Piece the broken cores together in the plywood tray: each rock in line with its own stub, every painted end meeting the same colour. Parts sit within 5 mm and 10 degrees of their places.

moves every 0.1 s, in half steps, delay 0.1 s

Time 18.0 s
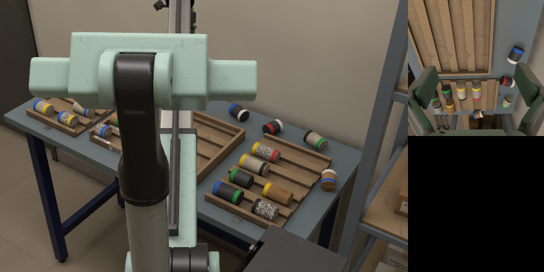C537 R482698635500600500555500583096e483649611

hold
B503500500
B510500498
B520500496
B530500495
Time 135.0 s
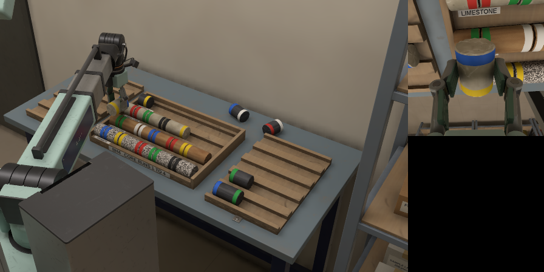C537 R433749625499600500571501429046e431695600

R665498450498606498500
R665498450498604498500
R665500450498604500500
R663502451500604498500
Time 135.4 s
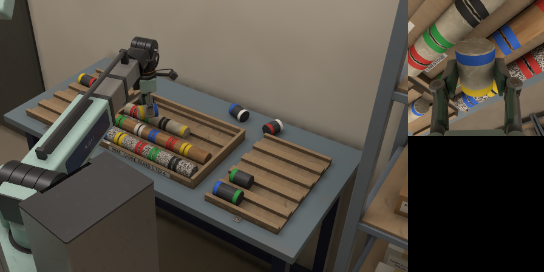C537 R463749616499600500511500401046e454695593

R659510451500602498500
R649518455500596498500
R624522462500580500500
R591522471500560500500
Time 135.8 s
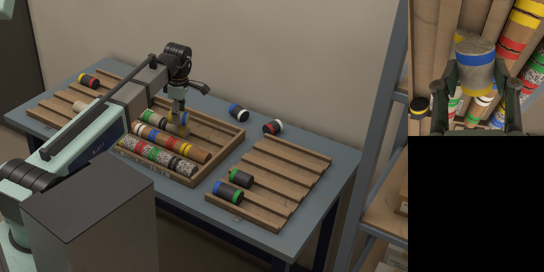C537 R486751609499600500463500407046e475697587

R552514485500536498500
R523506493
hold
hold
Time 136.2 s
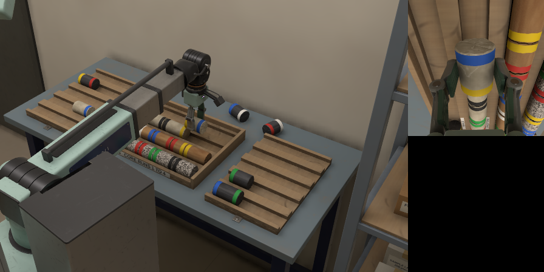C537 R495754607500600500444500417046e480699586

R500498500
hold
R500508500
R498524500
R496544503
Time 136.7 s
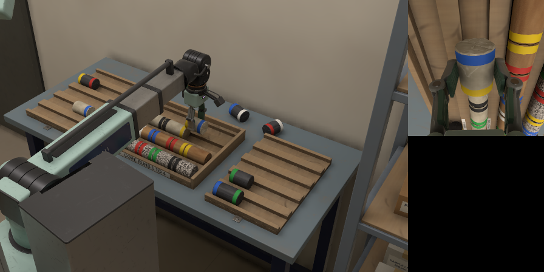C537 R495755607500600500444500417046e480700586

R494558503
R495560505
R493552505
R493534505
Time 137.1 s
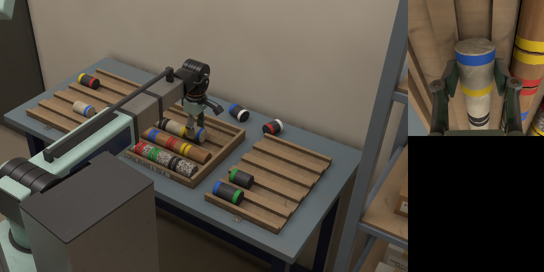C537 R494766607500600500444500417046e480708587

hold
R498506500500500502513
hold
hold
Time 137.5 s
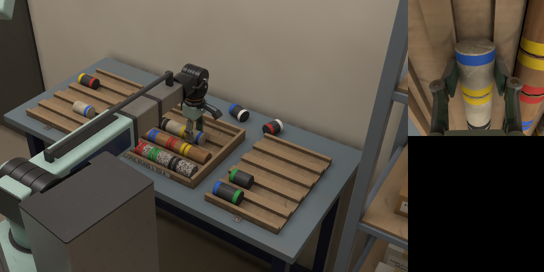C537 R493767608500600500444500417049e479710587

hold
hold
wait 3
R500476500
R496450501
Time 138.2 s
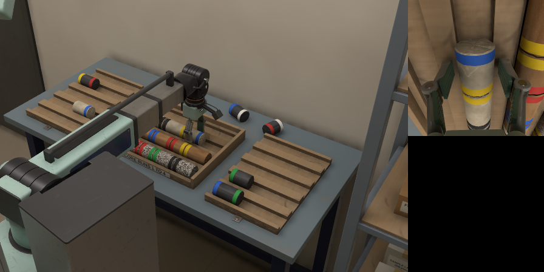C537 R493767608499600500444500417060e480709587

R475424510
R446416520
R406432538
R375458548
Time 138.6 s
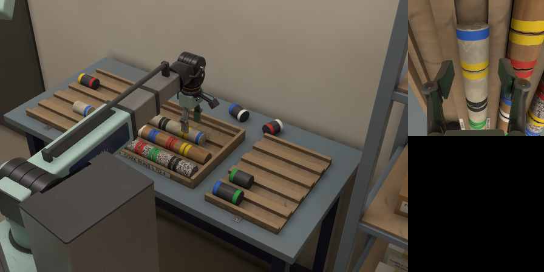C537 R486754610500600500444500417060e474699589

R353482557
R343494561
R339498563500500500500
R337500563
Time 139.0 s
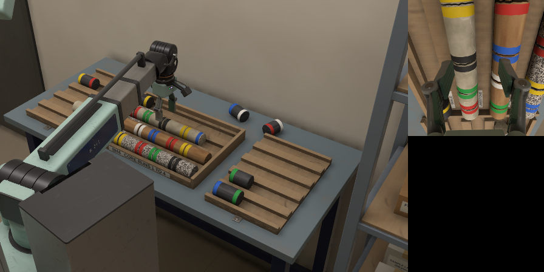C537 R459752621500600500444500417060e452697597

R337500563
R337500563
R339500563
R339500563
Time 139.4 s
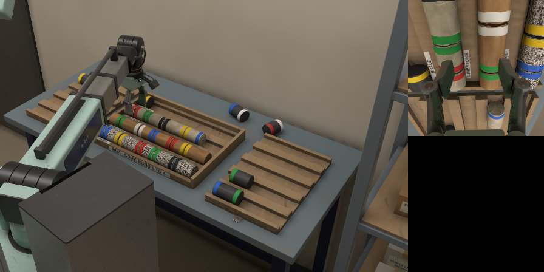C537 R432752631500600500444500417060e430697606

R339500563
R339504563
R343512561
R351522558
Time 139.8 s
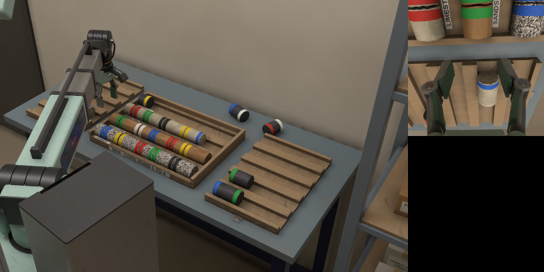C537 R406753642500600500444500417059e408697615

R377526548
R408526535
R447518522
hold
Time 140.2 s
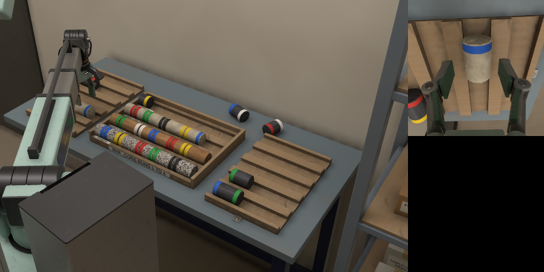C537 R391757647500600500444500417060e393701622

R492502503
hold
hold
R500522500
R500544500
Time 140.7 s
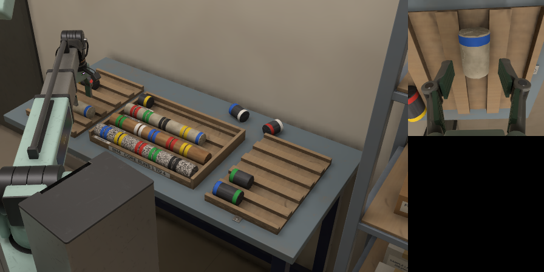C537 R391757647500600500444500417060e392701622

R500560500500498500500
R500560500
R500542500
hold
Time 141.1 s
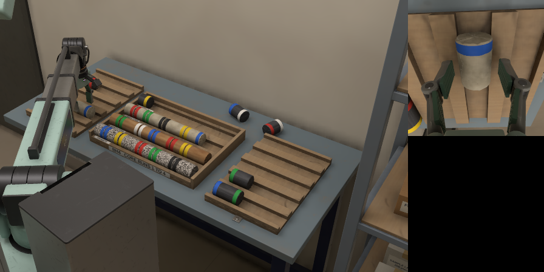C537 R391766647500600500445500417060e392709622

hold
R500500500500500500475
hold
hold
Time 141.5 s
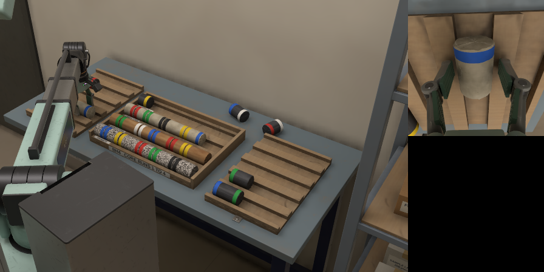C537 R391767648500600500445500417046e392710622

hold
hold
hold
R500476500
R502452498
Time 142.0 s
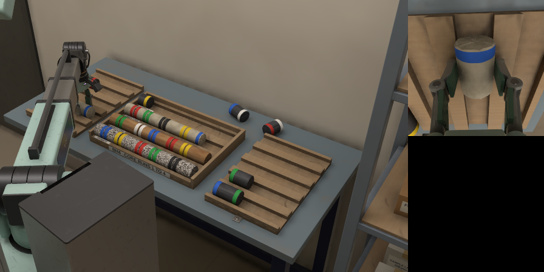C537 R391767647500600500445500417046e392710622

R513418494500490500500
R532402485500478500500
R569410472500450500500
R603436457500422500500
